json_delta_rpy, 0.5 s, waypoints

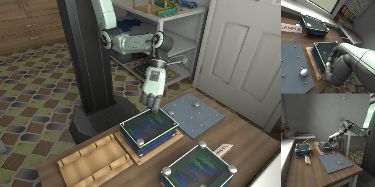R 624 -11 790, 0 0 -100, 61 -79 0, 8, tips 20 37 129, 26 74 131, 8 54 84, -13 51 75. Base. Camera 1058 -388 1304, -65 45 -61, 57 83 1

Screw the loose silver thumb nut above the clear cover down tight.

{"arm": {"position": {"x": 0.5, "y": 0.2, "z": -0.3}, "rotation": {"roll": 0.0, "pitch": 0.1, "yaw": 0.0}, "grip": 0.12, "thumb": {"thumb_x": -1.4, "thumb_y": -3.1, "thumb_z": -1.0}, "index": {"index_x": 2.0, "index_y": 4.6, "index_z": -0.8}, "middle": {"middle_x": 0.0, "middle_y": 0.0, "middle_z": -0.8}, "ring": {"ring_x": 0.0, "ring_y": 0.0, "ring_z": 0.1}}}
